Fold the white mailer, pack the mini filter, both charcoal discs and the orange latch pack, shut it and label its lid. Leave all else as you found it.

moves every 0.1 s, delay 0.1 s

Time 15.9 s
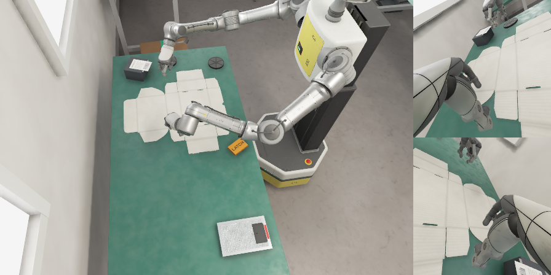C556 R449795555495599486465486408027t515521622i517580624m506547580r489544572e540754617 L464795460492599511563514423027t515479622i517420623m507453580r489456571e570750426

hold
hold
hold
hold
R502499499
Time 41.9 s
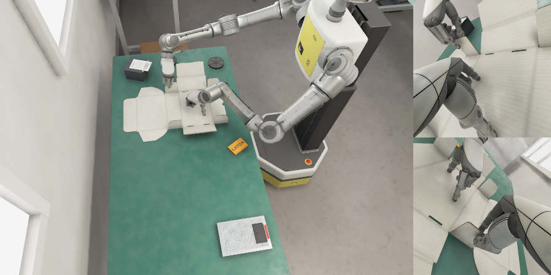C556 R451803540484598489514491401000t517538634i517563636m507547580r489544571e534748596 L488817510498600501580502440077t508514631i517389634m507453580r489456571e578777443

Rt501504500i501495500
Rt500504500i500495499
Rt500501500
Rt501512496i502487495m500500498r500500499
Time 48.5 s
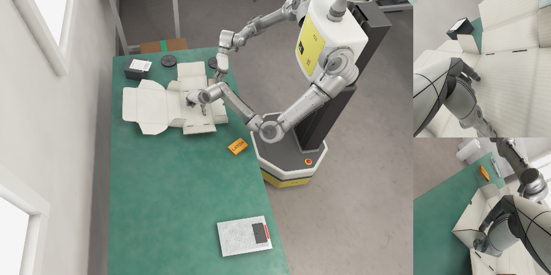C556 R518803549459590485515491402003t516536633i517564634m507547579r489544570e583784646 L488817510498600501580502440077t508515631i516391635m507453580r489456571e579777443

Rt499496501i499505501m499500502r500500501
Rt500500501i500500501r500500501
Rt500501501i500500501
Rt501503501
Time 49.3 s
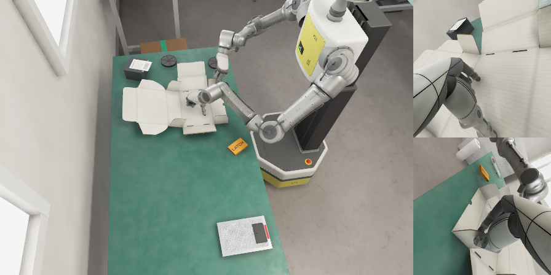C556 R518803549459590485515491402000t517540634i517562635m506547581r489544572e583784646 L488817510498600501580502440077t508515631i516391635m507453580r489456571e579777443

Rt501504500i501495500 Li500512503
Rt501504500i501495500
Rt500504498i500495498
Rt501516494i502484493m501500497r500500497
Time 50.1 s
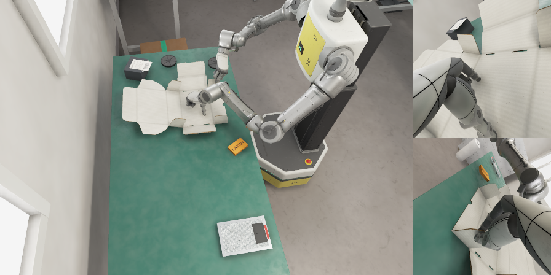C556 R517802549461591486515491402000t518544634i518557635m507547576r489544568e581783645 L488817510498600501580502440077t508514631i516391635m507453580r489456571e579777443

R482493497501500495500t503529486m500500497r500500497
R480495497501500495500t503529486m500500497r500501497
R480497496501500494500t503528486i506472485m500500497r500501497
R479499496501500494500t503528486m500500497r500501497
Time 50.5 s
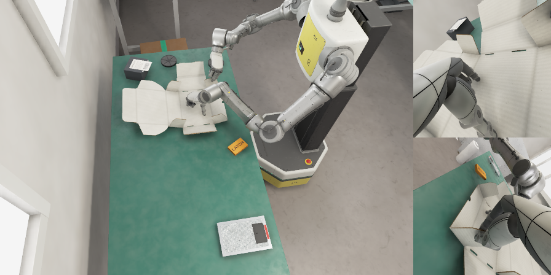C556 R510800548469594487514491401000t518544634i518557635m507547572r489544564e572778642 L488817510498600501580502440076t508514631i515390635m507453580r489456571e578777443

R479501496500500495500t503528486m500500497r500501497
R479503497500500495500t503528487m500500497
R480506497501500495500t503528487m500501498r500501498 Li502512503
R481508496501500494500t503528487m500501498r500501499
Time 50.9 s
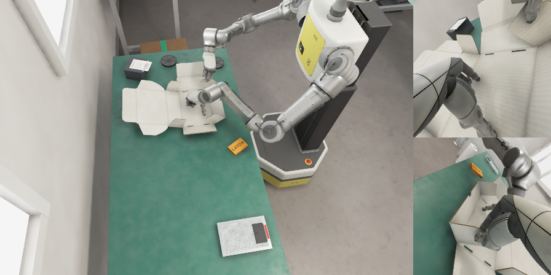C556 R503799547476596487514490401000t518545633i518557635m507547569r489545561e566775639 L488817510498600501580502440076t508514631i515390635m507453580r489456571e578777443

R482510496501500494500t503528487m500501499
R482512497501500495500t503528487m500501499
R483513498502501495500t503528487
R485514497502500494500t503528487 Li502512503
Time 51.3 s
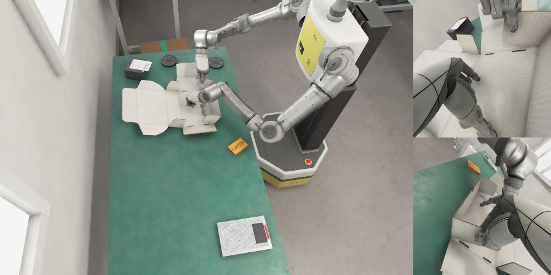C556 R495802545485598489513491401000t518544633i518557635m507549568r489546560e558772633 L488817510498600501580502440076t508514631i516390635m507453580r489456571e578777443

R486516497501500494500t503528487
R487517498501500495500t503528487
R491515498t503528487
R495513499t503528487 L503511498t501489504i501510503
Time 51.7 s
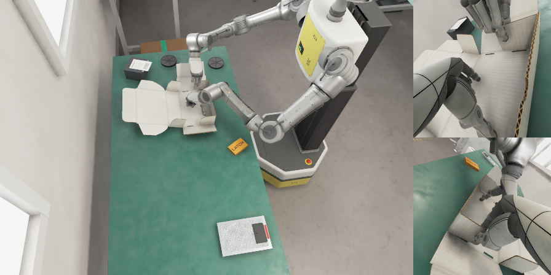C556 R489806544493599490513491401000t518544634i518557635m507549568r489546560e554770628 L488817510498600501580502440076t508514631i516391635m507453580r489456571e579777443

R499509500t503528487 L502500498t502487503i500508501
Rt503528487 L501487497500501500500t502484502i500511500
Rt503528487 L499479492500506503500t502485501i500511500
R502506500t503528487 L497476487500511505500t502491500i500507499
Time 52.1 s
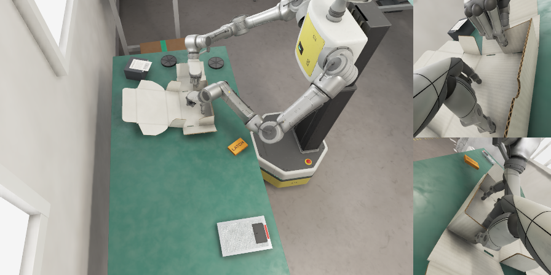C556 R489807544493599490513491401000t518544634i518557635m507549568r489546560e554770627 L488812509497600500578503438055t511498634i516402636m507453580r489456571e578775440

Rt503528487 L497478484499513506500t501492500i500508500
Rt503528487 L496480484499513506500t502491500i500510500
Rt503528487 L495481483500513506500t502489500i500511500
Rt503528487 L494481482500513506500t502490500i500511500
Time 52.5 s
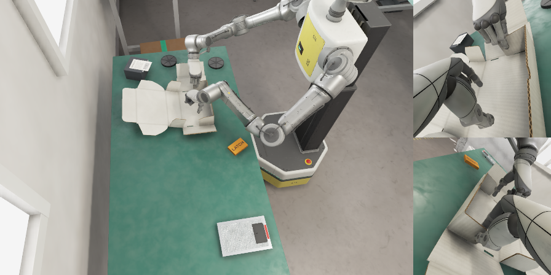C556 R489807544492599490512491401000t518544634i518557635m507549568r489546560e554770627 L485803502488599500564508423038t512487634i516413636m507453580r489456571e577768431

Rt503528487 L494483482499513506500t502490500i500511500
Rt503528487 L493484481499514506500t501492500i500505500
Rt502528487 L492485480499514506500t501497500i500501500
Rt502528487 L491486480499513506500t500493498i501513497m500500498r500500499
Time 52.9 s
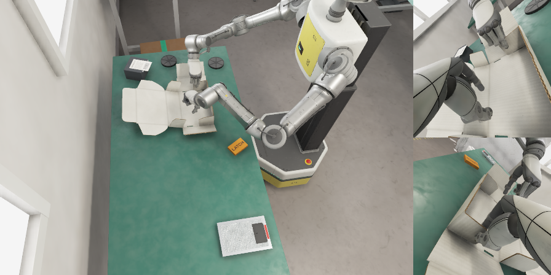C556 R489807544492599490512491401000t518544634i518557635m507549568r489546560e554770627 L482796493478598502545512412024t514477634i516422636m507453580r489456571e576760424

Rt502528487 L490488480499513506500t500502500i500502500m500501500r500501500
Rt502528487 L490489479499514506500t500499500m500500501
Rt502528487 L489490479499514506500t500496500i500502500m500500501
Rt502528487 L488491479499513506500t501484497i501515496m500500497r500500497
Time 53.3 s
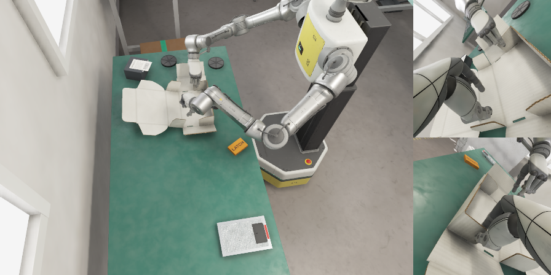C556 R489807544492599490512491401000t518544634i518557635m507549568r489546560e554770627 L477791484470595506525514404020t514475634i517426635m507453580r489457571e575753421

Rt502528487 L489493480499512506500t500499500i499499500m500499500r500499500
Rt502528487 L490494483499510505500t499504501i499493501m500500501
Rt502528487 L495497490499506503500
Rt502528487
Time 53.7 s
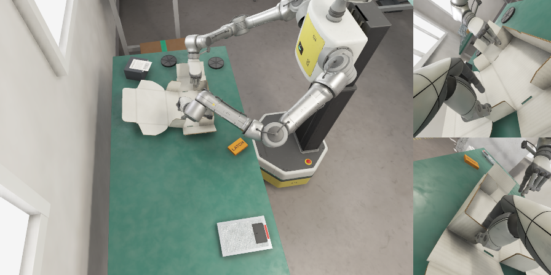C556 R489807544492599490512491401000t518544634i518557635m507549568r489546560e554770627 L472789478464593510510514402019t515474634i516425635m507453580r489456571e573750421

Rt502528487
Rt502528487
Rt502528487
Rt502528487
Rt502528487 L498505500t501496500i500503500
Rt502528487 L494517500500499500500t501494500i500504500
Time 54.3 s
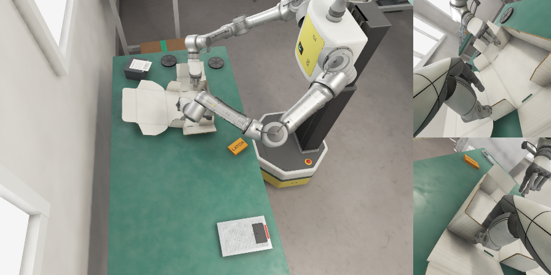C556 R489807544492599490512491401000t518544634i518557635m507549568r489546560e554770627 L472789477464593510510514401020t514475634i516424635m507453580r489456571e573750421

Rt502528487 L493522501i500504500
Rt502528487 L494518501i500504500
Rt502528487 L497510501t501494499i501507499m500500499r500500499
Rt502528487 Lt500501500i500501500m500499500r500501500
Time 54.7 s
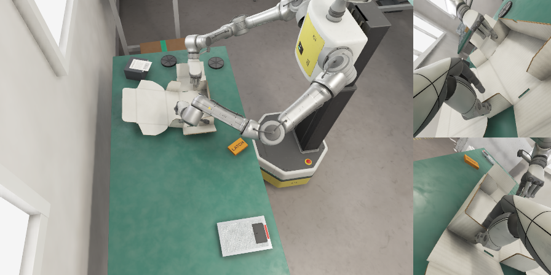C556 R489807544492599490512491401000t518544634i518557635m507549568r489546560e554770627 L469797478465593509511514402010t516468634i517430635m507453580r489456571e571753425

Rt502528487 Lt500498499i500503499
Rt502528487 Lt501490497i501510497m500500498r500500498
Rt502528487 L500500500t500499501i499501501m500501500r500499500
Rt502528487 Lt500500501i500500501m500500501r500500501
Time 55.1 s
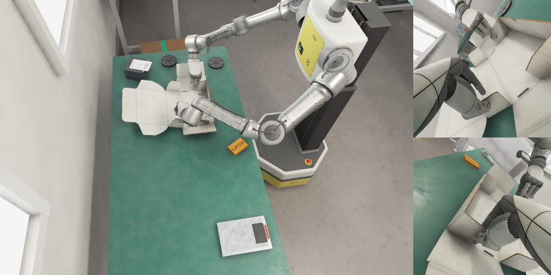C556 R489807544492599490512491401000t518544634i518557635m507549568r489546560e554770627 L469798477464593509511514402000t517462632i517437634m507453579r489456570e571753426

Rt502528487 Lt500502502i500499502
Rt502528487 L501499501t500497500i500504500
Rt502528487 Lt501496500i500504500
Rt502528487 Lt501495500i501505500
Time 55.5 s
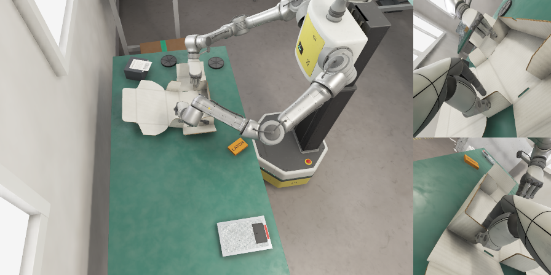C556 R489807544492599490512491401000t518544634i518557635m507549568r489546560e554770627 L469798478464593509511514402002t516463634i517437635m507453581r489457572e571753426

Rt502528487 Li501504500
Rt502528487 Lt501496500i501505500
Rt502528487 Lt501496500i500505500
Rt502528487 Lt501496500
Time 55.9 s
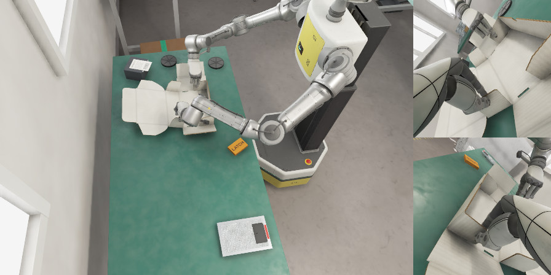C556 R489807544492599490512491401000t518544634i518557635m507549568r489546560e554770627 L469798478464593509511514402000t517459634i518442636m507453581r489457572e571753426

Rt502528487 Lt501491497i502510496m500500498r500500498
Rt502528487 Lt502480491i504521489m500500496r500500497
Rt502528487 Lt503471485i506529483r500500497
Rt502528487 Lt503472486i505528484m500500497r500500497
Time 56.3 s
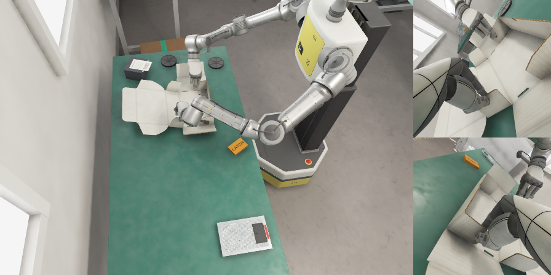C556 R489807544492599490512491401000t518544634i518557635m507549568r489546560e554770627 L469798478464593509511514402000t517457634i519444635m507453578r489457569e571753426

Rt502528487 L504500501499500503500t503472487m500500497r500500497
Rt501528487 L512502502499500507500t503472487m500500497r500500497
Rt501528487i506471485 L518504503499500509500t503472487m500500497r500500497
Rt501528487 L519504502499500510500t503472487m500500497r500499497
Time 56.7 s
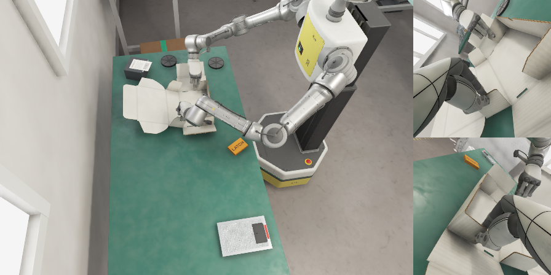C556 R489807544492599490513491401000t518544634i518557635m507549568r489546560e554770627 L473798478456590508510513401000t517456633i518444635m507452574r489457565e577757421

Rt501528487 L518506503499500510500t503472487m500500497r500499497
Rt501528487 L518507504499500510500t503472487m500500497r500499497
Rt501528487 L518509503498500510500t503472487m500500497
Rt501528487 L518510503498500509500t503472487m500500497r500499498
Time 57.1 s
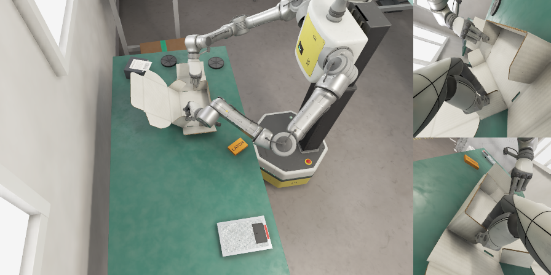C556 R489807544492599490512491401000t518544634i518557635m507549568r489546560e554770627 L479799479444583506508513401000t517456633i518444635m507452571r489456562e585762417

Rt501528487i506471484 L517511503499500509500t503472487i506528485m500499498
Rt501528487 L515513503499500510500t503472487r500498499
Rt501528487 L515514503499500510500t503472487
Rt501528487 L515515503499500509500t503472487
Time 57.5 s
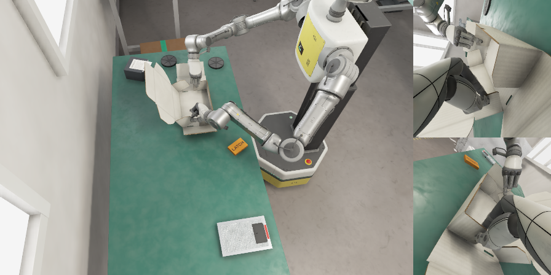C556 R489807544492599490512491401000t518544634i518557635m507549568r489546560e554770627 L485803480432574504506511401000t517456633i518444635m507451568r489454560e595769414

Rt501528487 L514515503499500509500t503472487
Rt501528487 L513516503498500510500t503472487
Rt501528487 L511515503499500508500t503472487
Rt501528487 L507511502t503472487
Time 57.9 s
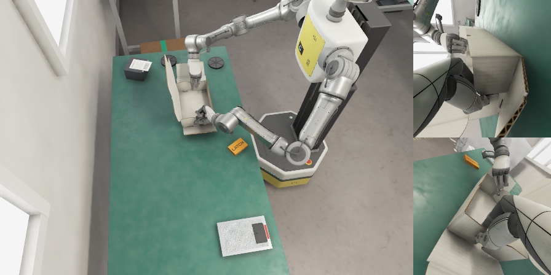C556 R489807544492599490512491401000t518544634i518557635m507549568r489546560e554770627 L490809481422562503505510401000t517456633i518444635m507451568r489453560e607779416

Rt501528487 L504507501t502472487
Rt501528487 Lt502472487
Rt501528487 Lt502472487
Rt501528487 Lt502472487
Rt501528487 Lt502472487
R500500500500500500500t501528487 Lt502472487
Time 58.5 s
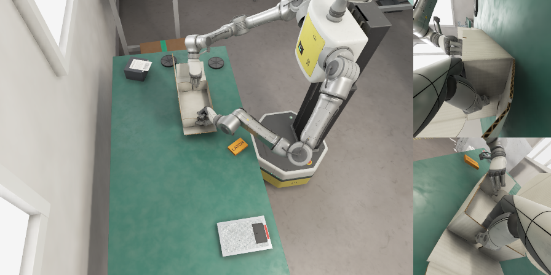C556 R489807544492599490512491401000t518544634i518557635m507549568r489546560e554770627 L491810481421561503505510401000t517456633i518444635m507451568r489453560e608779416

Rt501528487 Lt502472487
Rt501528487 Lt502472487
Rt501528487 Lt502473487
R501499500t501528487 Lt502473487i506529485
Rt501528487 Lt502473487
Rt501528487 Lt502473487
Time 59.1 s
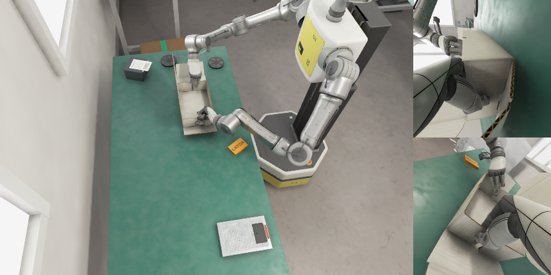C556 R489807544493599490512491401000t517544634i518556635m507549568r489546560e554770627 L491810482421562503505511401000t517456633i518444635m507451568r489453560e608780416

Rt501528487 Lt502473487
Rt501528487 Lt502473487
Rt500515495i503485494 Lt501475489i505527486
Rt500499500i500501500 Lt501476490i505525487
Lt501477490i505524488
Lt501478491
Rt500500499i499500500 Lt501478491i505523489
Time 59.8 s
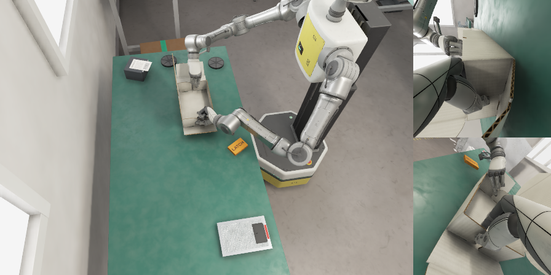C556 R489807544492599490512491401000t517542634i518559635m507549568r489546560e554770627 L491810482421562503505511401000t517457634i518444635m507451568r489453560e608780416

Rt500499500i500501500 Lt500479491
Rt499496500i499505500m500500501 Lt500479491i504522489
Rt499491500i499510499m500501504r500498505 Lt500479491
Rt498490500i498511500m500498507r500499506 Lt500479492
Rt499493500i499507500m500498508r500499507 Lt500480492
Rm500499506r500499506 Lt500480492i503522490
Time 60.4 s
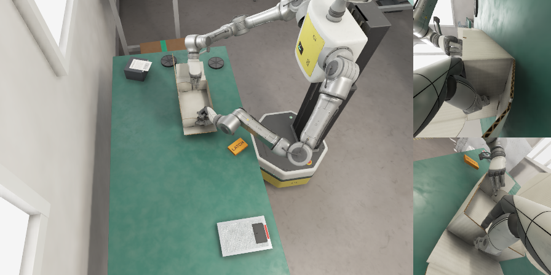C556 R488807544492599490512491401009t516533634i517569635m507548573r489545565e554770627 L491810482421562503505511401000t517457634i519444635m507451568r489453560e608780416

Rr500499505 Lt500479492
R501494500m500500502r500499503 Lt500479492i503521490
R502483501m500500502 Lt500480492
R502472501 Lt500480491i503522489
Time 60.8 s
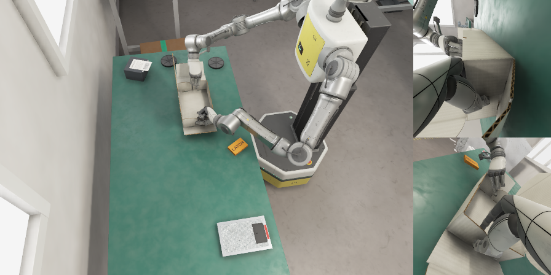C556 R489805544492599490512491401011t515531634i516570635m507547578r489544571e553769628 L491810482421562503505511401000t517457634i519443635m507451568r489453560e608780416

R501463500m499500502 Lt500480491
R498465508498500498500 Lt500480492
R493475523494500496500 Lt500480492
R488483534491500495500 Lt501480492
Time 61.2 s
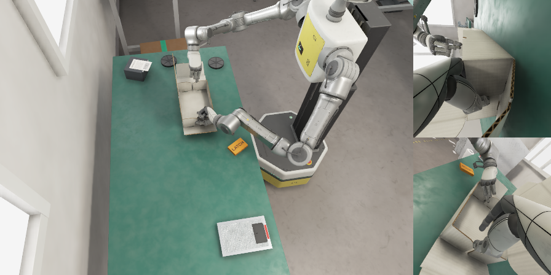C556 R489793545493599489512490401011t515531634i516570635m507547580r489543571e551765630 L491810482421562503505511401000t517457634i519444635m507451568r489453560e608779416

R488486536490499495500 Lt501480492i503521490
R488485536491499495500 Lt501480492
R488485536491500495500 Lt500480492
R489490538489500496500 Lt501480492
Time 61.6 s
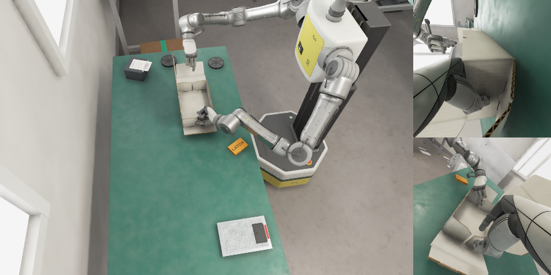C556 R483785562501596474512474404011t515531634i517570635m506547580r489543571e552760638 L491810482421562503505511401000t517457634i518444635m507451568r489453560e608779416

R492500543487499497500 Lt500480492
R494511543486500498500 Lt500480492
R496520537487500498500 Lt500480492
R498526524491500499500 Lt500479492
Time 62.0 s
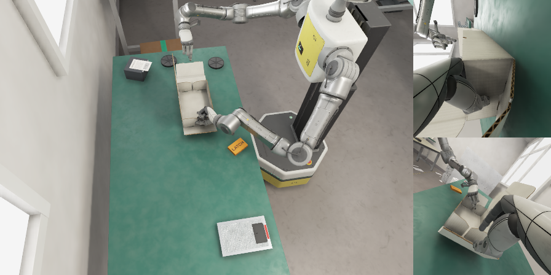C556 R479786579505589455510454412011t515531634i517570635m506547580r489543571e555761641 L491810482421562503505510401000t517457634i518444635m507451568r489453560e608779416

R500529508 Lt500479492
R501522499 Lt500479492
R501509498 Lt500480492
Lt500480492
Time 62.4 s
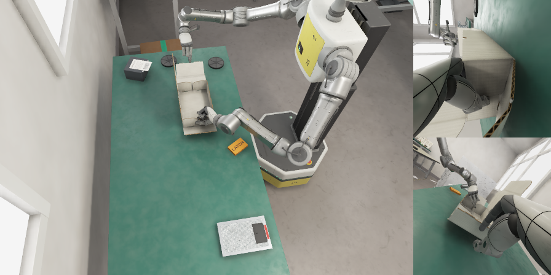C556 R479797583506586450510449414011t515531634i517570635m506547580r489543571e555764639 L491810482421562503505510401000t517457634i518444635m507451568r489453560e608779416

R501499500 Lt500480492
Lt500480492
Lt500480491
Lt500480492
R502498499 Lt500480492
Lt500480492
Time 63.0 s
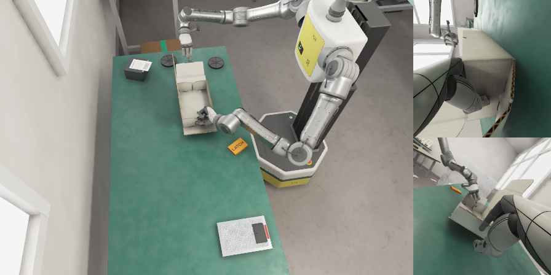C556 R479797583506586450510450414011t515531634i517570635m506547580r489543571e556764639 L491810482421562503505510401000t517457634i518444635m507451568r489453560e608779416

R501498500 Lt500480492
Lt500480492
Lt500480492
R501500498 Lt501476489i505525487
R501504491 L501503500500501498500t501471486i506530483
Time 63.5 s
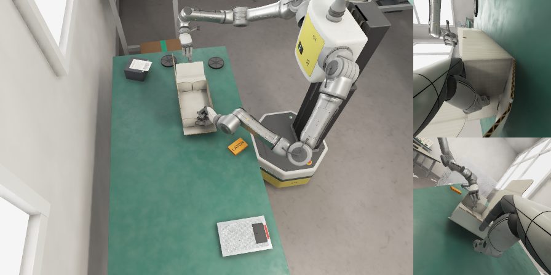C556 R479796583506586450510450414011t515531634i517570635m506547580r489543571e556764639 L491810482421562503505510401000t517457634i518444635m507451568r489453560e608779416

R502507484500499500500 L501502500500501497500t501470485i506531482
R503505481498499500500 L502501500500500496500t501470485
R504500480496500499500 L502500501500500496500t501470485i506531482
R505493476495500499500 L502500501501500496500t501470485
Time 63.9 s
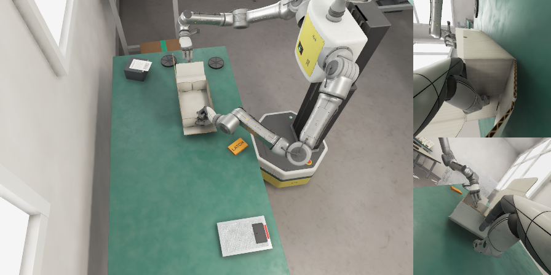C556 R479799576507585448511448415011t515531634i517570635m506547580r489543571e555767635 L491809482424565503505510401000t517456633i518444635m507451568r489453560e606778415

R506488472494500500500 L502500501501500496500t501470485
R506490469493500500500 Lt501470485
R506495470493500499500 Lt501470485
R505499471493500499500 Lt501470485
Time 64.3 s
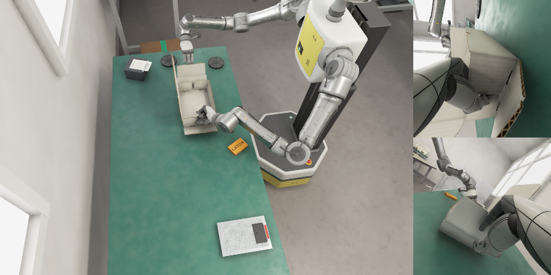C556 R481795565507581442510441420011t515531634i517570635m506547580r489543571e556770632 L491809482426567504505511401000t517456633i518444635m507451568r489453560e605777415

R505502473495500500500e499507487 Lt501470485
R505504475497501500500i500501501 Lt501470485
R504504477 Lt501470486
R504504480500500500500i500501501 Lt501470486
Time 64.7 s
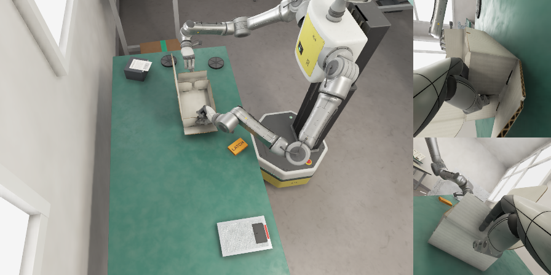C556 R483796552508576436509435424011t515531634i517570635m506547580r489543571e557775626 L491809482426567504505511401000t517456633i518444635m507451568r489453560e605777415

R503503483 Lt501470485
R503504485503500501500i499502500 Lt501470485
R503505487506500501500 Lt501470485
R503506491511500501500i498503500 Lt501470486
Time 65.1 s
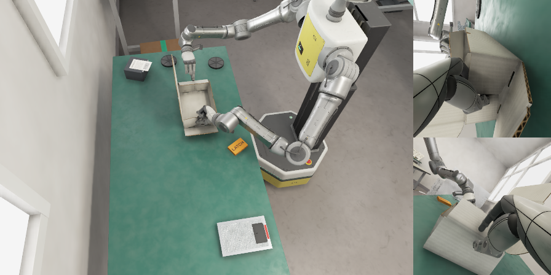C556 R484797546508578438510437423010t515531634i517568635m506547580r489543571e556775624 L491809482426567503505511401000t517456633i518444635m507451568r489453560e605777415

R502506493515500502500 Lt501471486
R502506494517500502500i499504501 Lt501471486
R501507495517500502500 Lt501471486
R501508496518500502500 Lt501471486
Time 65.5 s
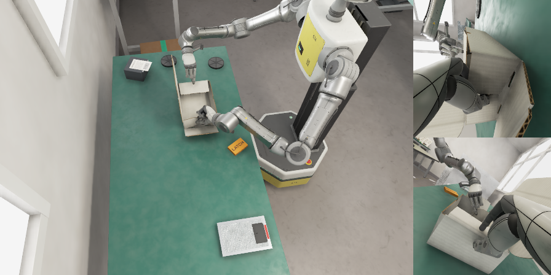C556 R485799543506588453511452413012t515531634i516572635m506547580r489543571e554773624 L491809482426567503505511401000t518456633i518444635m507451568r489453560e605777415

R501511497519500502500 Lt501471486
R501512499520500502500i500498500 Lt501471486
R501512501520501502500i501495500 Lt501471486
R500509502519501503500i501494499 Lt501471486
